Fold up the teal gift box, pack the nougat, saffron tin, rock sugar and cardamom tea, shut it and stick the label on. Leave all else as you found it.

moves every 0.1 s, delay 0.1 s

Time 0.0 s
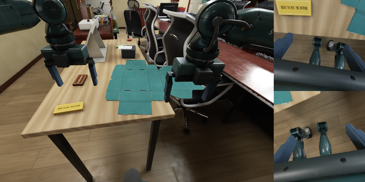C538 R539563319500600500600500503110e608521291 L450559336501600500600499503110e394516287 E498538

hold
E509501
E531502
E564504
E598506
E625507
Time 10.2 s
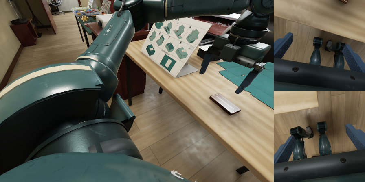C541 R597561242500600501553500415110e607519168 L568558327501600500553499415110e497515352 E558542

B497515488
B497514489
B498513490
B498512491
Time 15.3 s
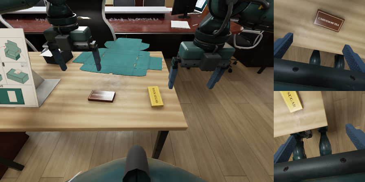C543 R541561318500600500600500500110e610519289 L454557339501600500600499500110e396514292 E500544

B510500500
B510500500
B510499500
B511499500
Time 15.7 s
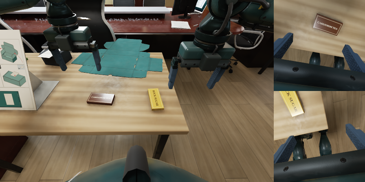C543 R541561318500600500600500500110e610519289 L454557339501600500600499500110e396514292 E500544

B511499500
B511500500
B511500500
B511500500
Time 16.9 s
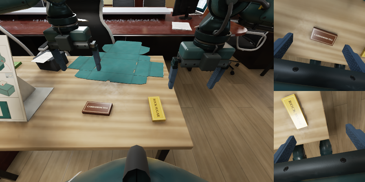C543 R541561319500600500600500500110e610519289 L454557339501600500600499500110e396514292 E500544

B507499500
B506500500
B505500500
B504500500
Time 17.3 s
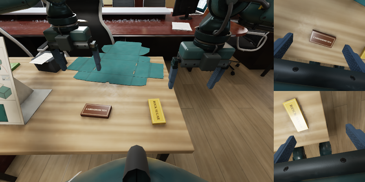C543 R541561318500600500600500500110e610519289 L454557339501600500600499500110e396514292 E500544

B504500500
hold
B502500500
hold
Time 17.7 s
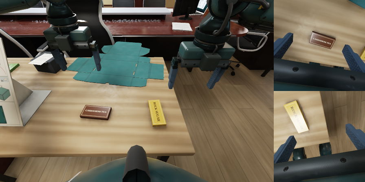C543 R541561318500600500600500500110e610519289 L454557339501600500600499500110e396514292 E500544

hold
hold
hold
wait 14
R499501500500500500464 L500501499500499500470
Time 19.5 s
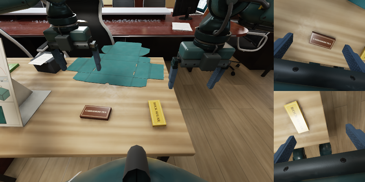C543 R541561319500600500600500500110e610519289 L454557339501600500600499500110e396514292 E500544

R497504499 L503505496500492500500
R494507499500499500500 L505511493500483500500
R489512498 L507516490500475500500
R486516498500499500500 L509519487500470500500
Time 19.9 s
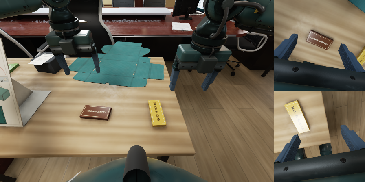C543 R539563318500600500600500501081e609519291 L455561336501600501598499522082e395515292 E500544

R483519498500498500500 L510521486500468500500
R482521497500498500500 L510521485500467500500e500500500
R481522497500498500500 L509520486500468500500e501498500
R481521497500498500500 L509520486500468500500e501500501
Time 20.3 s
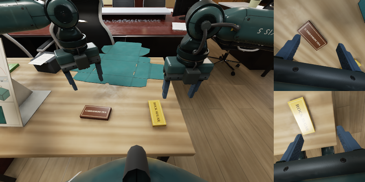C543 R531572317500600500600500503074e604522295 L460570330500600501577499563080e395515292 E500544

R481521497500498500500 L510521486500467500500e502501502
R482520497500498500500 L510521486500468500500
R483518497 L510520485500468500500
R486515498500499500500 L509519486500469500500
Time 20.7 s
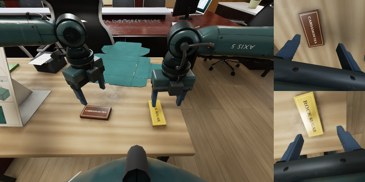C543 R524580316500600500600500506074e597525300 L464579324500600500540500592080e396516293 E500544

R490512499500499500500 L508516489500474500500
R494508499 L506512492500480499500
R497504499 L503507495500489499500
L501502498500496500500
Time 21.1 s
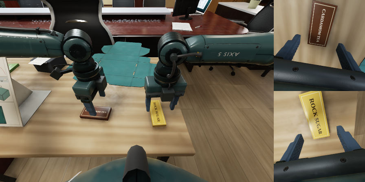C543 R521584315500600500600500507074e595527302 L466584320500600500511500599080e397517294 E500544

hold
hold
R499508504 L496509501
R499517507 L493518501e496506499
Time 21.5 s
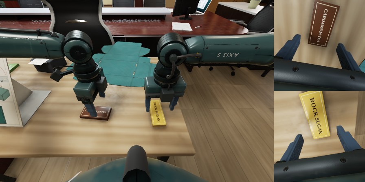C543 R520585316500600500600500507074e595527303 L466585321500600501511499599080e397518294 E500544

R499524510 L490526501e495509499
R499526510500499500500 L489528501
R499523509 L490525500
R500518507 L493518500
